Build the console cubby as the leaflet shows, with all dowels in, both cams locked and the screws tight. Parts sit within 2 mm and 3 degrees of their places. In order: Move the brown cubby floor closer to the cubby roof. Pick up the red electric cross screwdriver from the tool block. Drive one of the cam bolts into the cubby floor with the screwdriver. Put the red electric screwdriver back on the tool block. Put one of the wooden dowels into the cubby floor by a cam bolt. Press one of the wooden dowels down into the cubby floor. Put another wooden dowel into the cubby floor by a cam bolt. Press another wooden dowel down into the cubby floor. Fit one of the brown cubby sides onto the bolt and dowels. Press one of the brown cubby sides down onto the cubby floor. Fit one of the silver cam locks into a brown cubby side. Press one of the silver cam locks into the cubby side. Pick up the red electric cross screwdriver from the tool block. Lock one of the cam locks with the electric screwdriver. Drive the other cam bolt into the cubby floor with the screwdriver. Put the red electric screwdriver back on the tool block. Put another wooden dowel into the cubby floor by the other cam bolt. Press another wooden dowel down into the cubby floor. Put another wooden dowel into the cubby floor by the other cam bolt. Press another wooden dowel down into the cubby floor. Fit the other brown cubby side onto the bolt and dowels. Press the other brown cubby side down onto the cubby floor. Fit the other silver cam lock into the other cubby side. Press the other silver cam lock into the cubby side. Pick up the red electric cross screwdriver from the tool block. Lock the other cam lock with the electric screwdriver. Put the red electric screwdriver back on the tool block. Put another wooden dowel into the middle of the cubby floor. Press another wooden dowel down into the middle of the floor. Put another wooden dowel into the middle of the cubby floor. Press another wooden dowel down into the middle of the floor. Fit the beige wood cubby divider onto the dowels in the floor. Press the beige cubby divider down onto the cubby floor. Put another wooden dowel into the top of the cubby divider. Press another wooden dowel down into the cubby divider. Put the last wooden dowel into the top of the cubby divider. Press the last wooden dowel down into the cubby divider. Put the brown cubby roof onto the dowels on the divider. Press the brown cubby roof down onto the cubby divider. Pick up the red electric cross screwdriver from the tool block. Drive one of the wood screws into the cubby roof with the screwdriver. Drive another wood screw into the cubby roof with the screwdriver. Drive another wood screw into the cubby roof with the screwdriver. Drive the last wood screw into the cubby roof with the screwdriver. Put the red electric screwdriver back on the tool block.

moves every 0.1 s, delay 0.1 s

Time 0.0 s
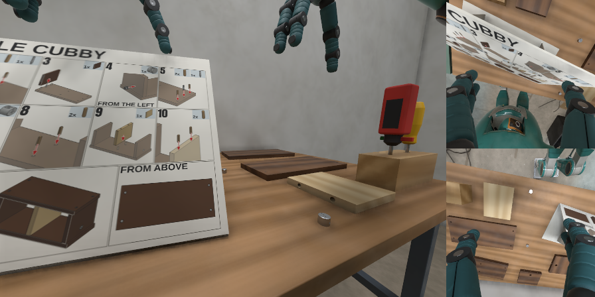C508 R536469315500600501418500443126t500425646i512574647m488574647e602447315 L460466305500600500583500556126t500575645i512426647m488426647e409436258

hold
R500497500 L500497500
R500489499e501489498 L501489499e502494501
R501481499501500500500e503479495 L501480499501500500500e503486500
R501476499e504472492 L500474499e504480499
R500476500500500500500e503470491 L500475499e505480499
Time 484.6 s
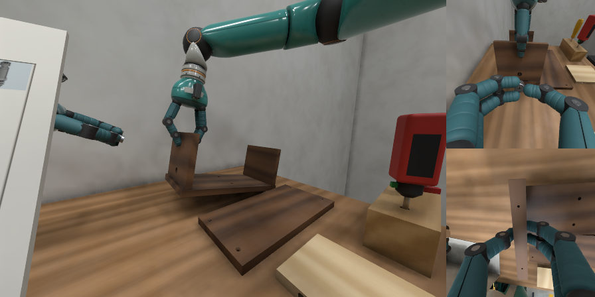C508 R475506343481598489581522555009t500487645i512513646m488513647e557445333 L449506323577539551555500417004t500512629i512491630m488492631e391440234

R515476510494500508500
R515478510494500508500
R513481509495500507500
R510486507496500505500
R505492503
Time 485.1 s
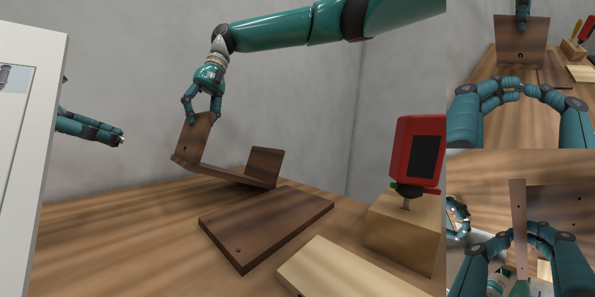C508 R483495347467592479576539552009t500487645i512513646m488513647e569445330 L449507323577539551555500417004t500512629i512491630m488492631e391440234

R502497501499501501500
hold
R500499499
L501500500
L505501503
L510501507499500500500
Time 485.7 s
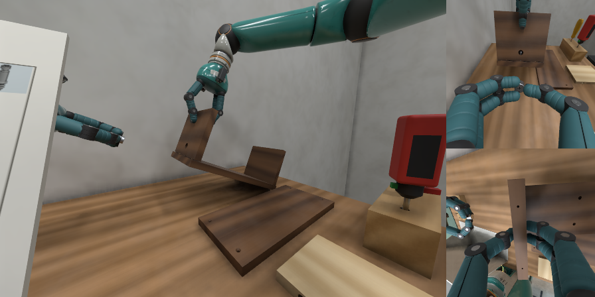C508 R483494348466592478576540551009t500487645i512513646m488513647e571445330 L449507323577539551555500417004t500512629i512491630m488492631e391440234

L516502511499499500500t500499500i500502499m500502499
L520502514499499499500
L522504514499499499500
L522503514499498499500
L522503514498498499500
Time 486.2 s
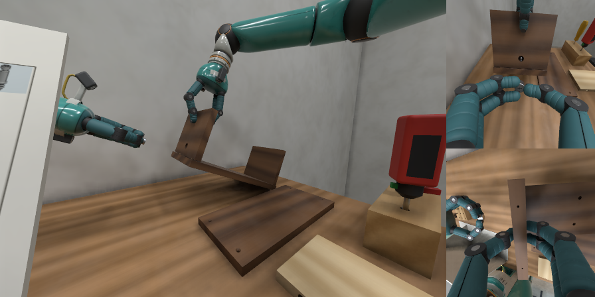C508 R483494348466592478576540551009t500487645i512513646m488513647e571445330 L458508329577539551556498417004t500513630i512491631m488493630e396442240

L522503515
L522503515499499499500
L520503514499498499500
L517502511
L514503508t500498499
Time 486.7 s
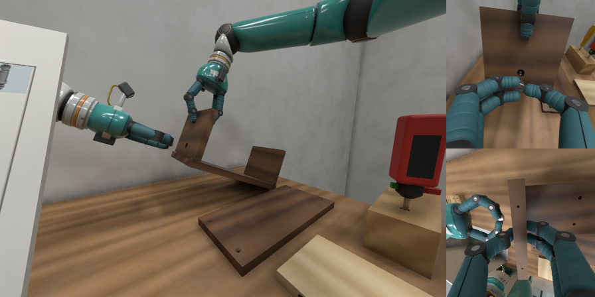C508 R483494348466592478576540551009t500487645i512513646m488513647e571445330 L470510337576539552558494419004t500513630i512491631m488493630e403445249

L510503507
L507503505
hold
hold
hold
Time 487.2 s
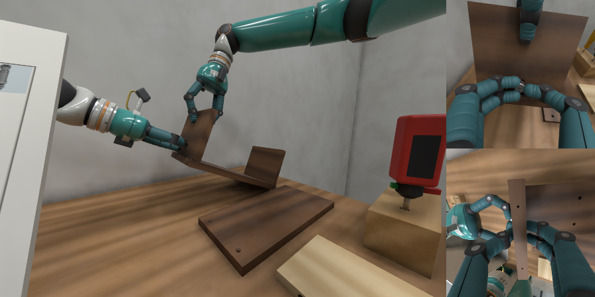C508 R483494348466592478576540551009t500487645i512513646m488513647e571445330 L475511341576539552559494419004t500513630i512491631m488493630e406447252

L500500500t500497499i500503499
hold
L501500500500501499500
L501501500500502498500
L502501501
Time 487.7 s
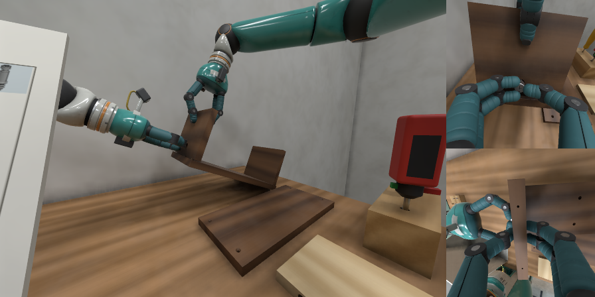C508 R483494348466592478576540551009t500487645i512513646m488513647e571445330 L475511341577538551558494419003t500512630i512491631m488493631e406447252

L502501501500501499500
L503501501
L502501501
L502501501
L502501501
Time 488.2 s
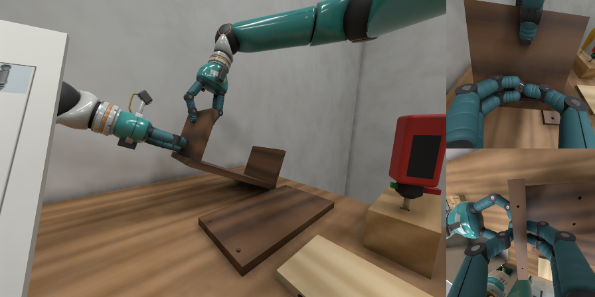C508 R483494348466592478576540551009t500487645i512513646m488513647e571445330 L476512341578537550557493418003t500512630i512491631m488493631e407449254

L502501501
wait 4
Lt500499499i500502499m500501499
Lt500501500i500501500m500501500
Lt500502500i500498500m500498500
Lt500503500i500497500m500497500
L501500500t500504500i500495500m500495500
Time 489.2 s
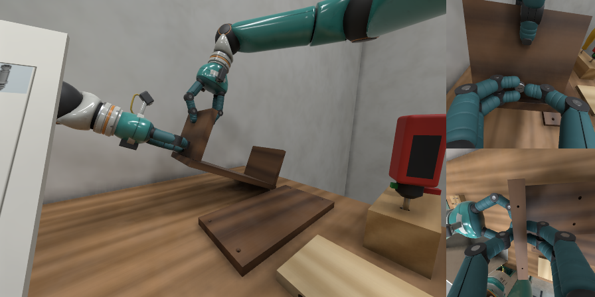C508 R483494348466592478576540551009t500487645i512513646m488513647e571445330 L477512342578537550557493418006t500514630i512490631m488492631e407449254

Lt500507500i500491500m500489500
Lt500507501i500490500m500488500
Lt500506501i500493500m500492500
Lt500505500
hold
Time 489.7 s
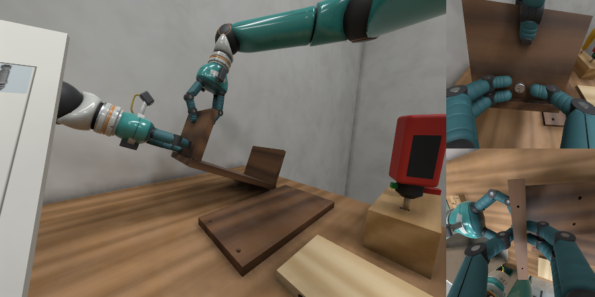C508 R483494348466592478576540551009t500487645i512513646m488513647e571445330 L477512342578537550557493418025t500522630i512480631m488480631e407449254

hold
Lt500499500
L499500499t500498500
L497499498
L495497496
L493496495
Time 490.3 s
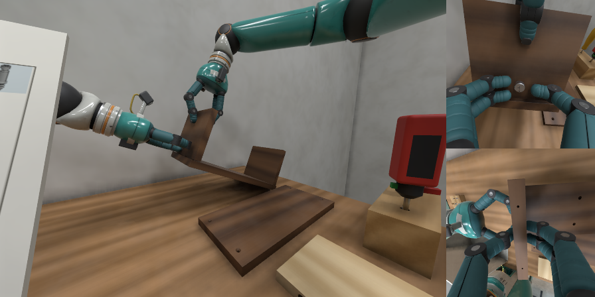C508 R483494348466592478576540551009t500487645i512513646m488513647e571445330 L477512342578537550557493418026t500523630i512479631m488479631e407449254

Rt500533479i500472485 L492497498501499500500
L492498503501497501500
L492500507501495503500
L493500509501494503500
L495501509500495502500
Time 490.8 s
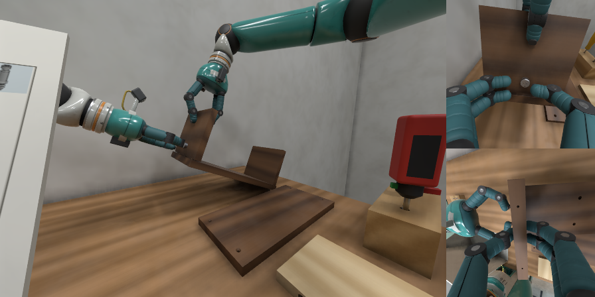C508 R483494348466592478576540551009t500487645i512513646m488513647e571445330 L472511342575538554560495420026t500522630i512479631m488479631e405448252

L499502507500497502500
L503502505501498501500
L505502504
L505503503
L505503504
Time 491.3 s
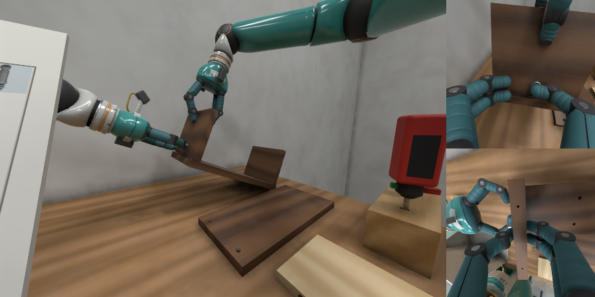C508 R483494348466592478576540551009t500487645i512513646m488513647e571445330 L472512346571539559565497424026t500522630i512479631m488479631e405449253

L505502504
L505502503
hold
L503501501
hold
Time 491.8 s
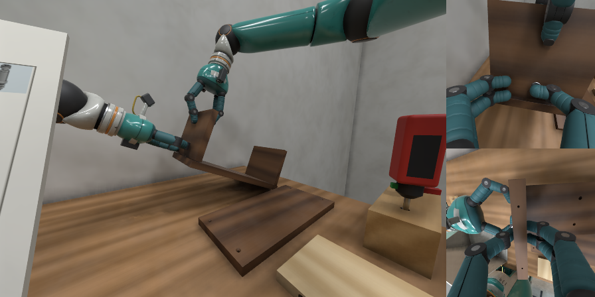C508 R484494348466592479577540550009t500487645i512513646m488513647e571445330 L474513347571539559565497424025t500521628i512479631m488479631e407450254

Lt500501502
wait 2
L498498498t500501503
L493496495t500502503
L487493491
L483491488t500500499
L481489487
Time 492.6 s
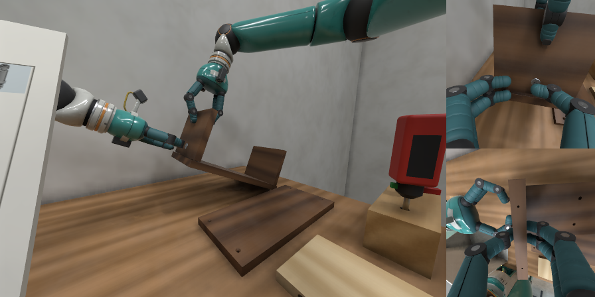C508 R483494348466592478576540551009t500487645i512513646m488513647e571445330 L470511345571539559565497424027t500523631i512479631m488479631e404449252

L482490487
L485492489
L489495492
L494497496
hold
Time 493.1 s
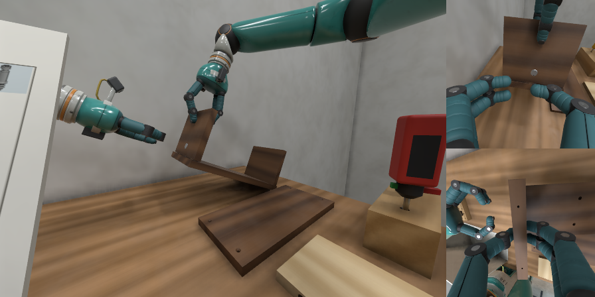C508 R483494348466592478576540551009t500487645i512513646m488513647e571445330 L462507339571539559565498424026t500522630i512479631m488479631e399444245

hold
hold
R496503498501500499500 L497500496500501500500
R492509495503500496500 L493500491500502500500
R488515492504500494500 L486500483500504501500
R486519490505500493500 L481500476501505501500
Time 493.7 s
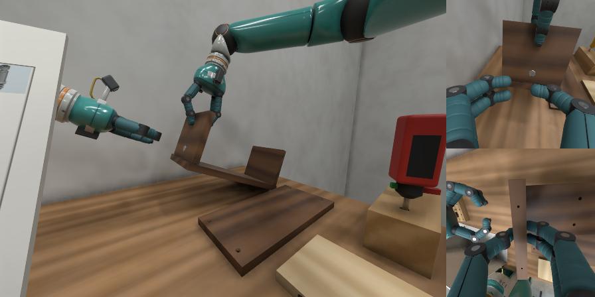C508 R482496347469593480577537551009t500487645i512513646m488513647e569445330 L460507337572539558564497423026t500522630i512479631m488479631e398443244

R486521489506500492500 L479500474501506501500
R486522490506500491500e475497503 L480500474501506501500
R487522491506500492500e473496502 L485499480501504500500
R487522491506500492500 L490500488501503500500
R488522492505500492500 L496501495
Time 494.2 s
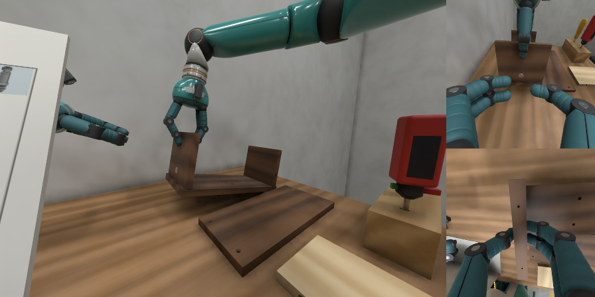C508 R474508342484598490582519554009t500487645i512513646m488513647e556444332 L450507324576539552556500417026t500522630i512479631m488479631e392440234

R490519493505500493500 L499499499
R492516494505500494500
R493514495504500495500
R495510497502500497500
R498506498
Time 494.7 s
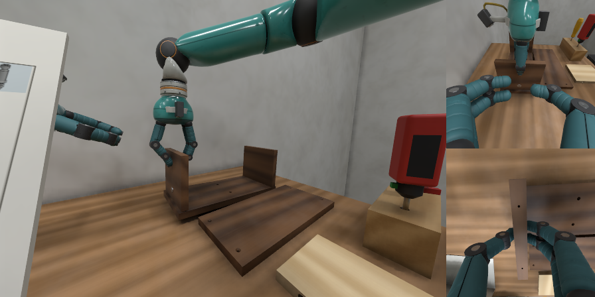C508 R469519339497600499583503555009t500487645i512513646m488513647e543446333 L449507323577539551555500417026t500522630i512479631m488479631e391440233

R500503499
R501501500t500526486i500478490m500476489
R501500500t500509496i500492497m500492497
Rt500499500i500501500m500501500
Rt500498500i500502500m500502500
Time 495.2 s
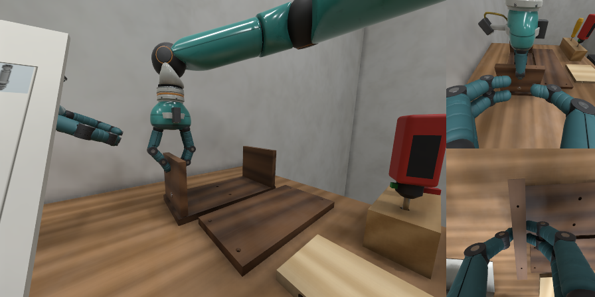C508 R469521338498600500583502555011t500485645i512513646m488513647e542446333 L449507323577539551555500417026t500522630i512479631m488479631e391440234

Rt500498500i500503500m500503500
R500500500t500497500i500504500m500504500
Rt500488500i500512500m500512500
Rt500486500i500513500m500514500
Rt500490500
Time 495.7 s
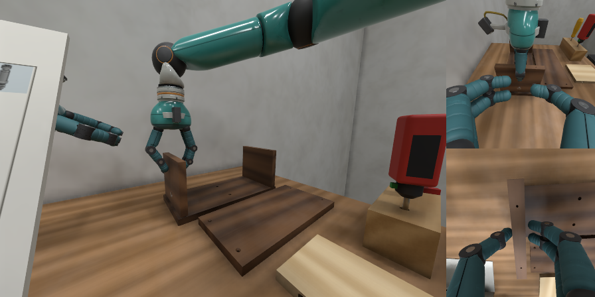C508 R469521338498600500583502555029t500476646i512522646m488522647e542446333 L449507323577539551555500417026t500522630i512479631m488479631e391440234

hold
hold
Ri500501500
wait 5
R500501500
hold
hold
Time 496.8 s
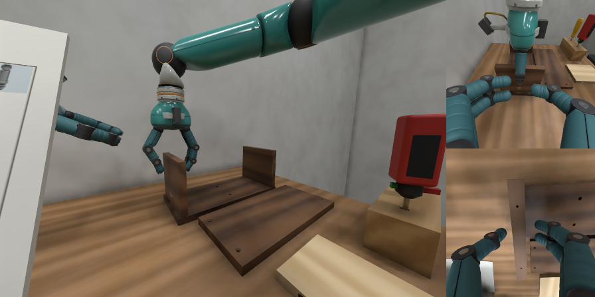C508 R469522338498600500583502555043t500469646i512530646m488530647e542446333 L449507323577539551555500417026t500522630i512479631m488479631e391440234

hold
R500494500 L500496500
R500486500 L500492500499499500500
R500478500 L501485500499498501500
R501474501 L501479499499497501500
R504471503 L500470499499496501500
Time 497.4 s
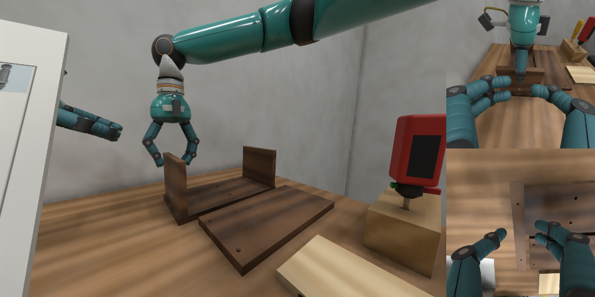C508 R469516338498600500583502555043t500469646i512530646m488530647e543444333 L449503323576540552556500417026t500522630i512479631m488479631e392437232

R511471507500500499500e510487496 L500465500499496501500
R523473516e520487496 L502462500499496501500
R534476524 L501463499499495501500
R537481525 L501468500499496501500
R533486522 L501475500499497500500
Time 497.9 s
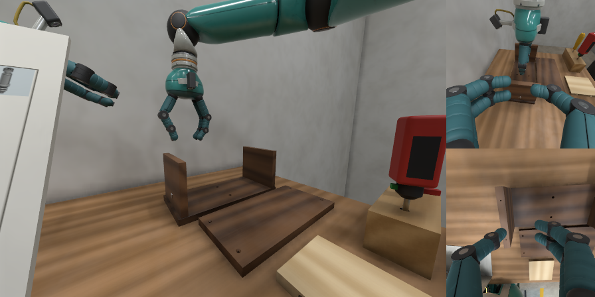C508 R478501345498600500583501555043t500469646i512530646m488530647e552439331 L449485323570543557563500422026t500522630i512479631m488479631e396423225

R523491516 L501483500500498500500
R513495510 L499490500
R506498505
L500499500
hold
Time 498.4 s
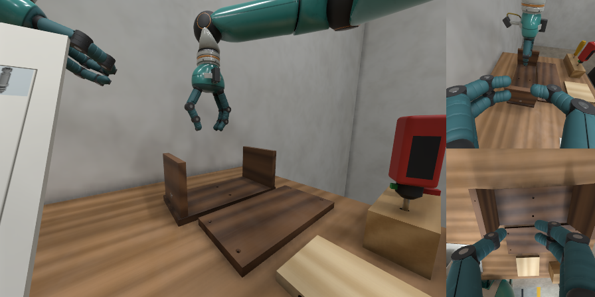C508 R490497352498600500583502555043t500469646i512530646m488530647e561439330 L449477323568543559565500424026t500522630i512479631m488479631e399417222

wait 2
B499500500
B494497500
B484491500
B473485500
L505498498500499501500 B463480500
